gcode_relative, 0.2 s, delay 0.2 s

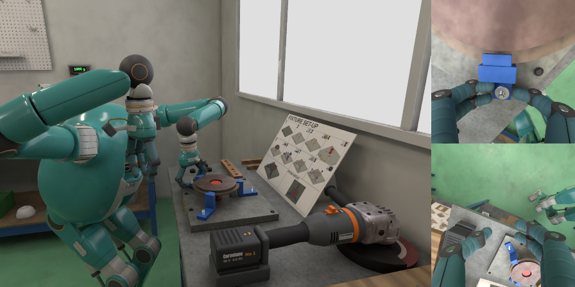R 405 -368 221, 0 0 -100, -82 57 0, 37, tips 0 -28 145, 12 27 146, -12 27 146. L 384 -7 34, 2 9 -100, -52 -85 -9, 29, tips 0 23 130, 12 -21 129, -12 -24 130. Base. Camera 730 -902 455, -26 93 -26, 96 27 -1

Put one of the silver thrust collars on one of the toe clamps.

T1 G91 G1 X0.0 Y0.0 Z0.0 A0.0 B0.0 C0.0 S37.3
T2 G91 G1 X-1.2 Y6.4 Z22.6 A-0.4 B0.2 C0.0 S30.2
T2 M100 (thumb) 0.0 3.2 0.0
T2 M100 (middle) 0.0 -2.1 0.3
